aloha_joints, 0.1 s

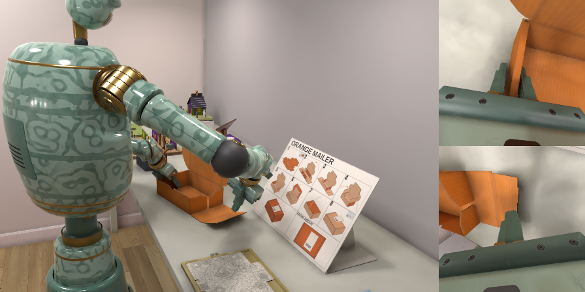R joints 44 57 -64 93 107 -75 37, 418 -277 864, -2 40 -92, 16 -90 -40, 0. L joints 32 27 -72 102 25 -86 97, 437 90 825, 60 -4 -80, -5 -100 1, 20. Torso joints 405. Base. Camera -445 -1137 1456, 64 71 -30, 75 -67 3
[0.556, 0.465, -1.251, 1.785, 0.438, -1.498, 1.687, 0.18, 0.765, 0.990, -1.109, 1.616, 1.861, -1.307, 0.638, 0.00, 0.405, 0.000, 0.000, 0.000]

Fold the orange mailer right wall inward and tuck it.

[0.551, 0.460, -1.262, 1.764, 0.399, -1.475, 1.697, 0.18, 0.698, 1.009, -1.072, 1.532, 1.924, -1.202, 0.624, 0.00, 0.405, 0.000, 0.000, 0.000]
